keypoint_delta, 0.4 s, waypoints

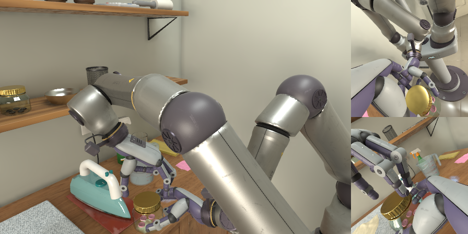R -67 460 539, -92 37 -15, -16 0 99, 71, tips 17 6 137, 26 93 138, 5 93 138, -11 28 70. L -73 386 536, 0 100 2, -100 0 -9, 84, tips 17 0 137, 27 -101 138, 6 -101 138, -11 -30 83. Camera 603, 0 33 94, 100 0 0

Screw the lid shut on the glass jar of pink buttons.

R519476536495501519503501490t502534495i499483499m500484497r500500499 L483456479511499469487499530t500500500i500500500m500500500r500499504
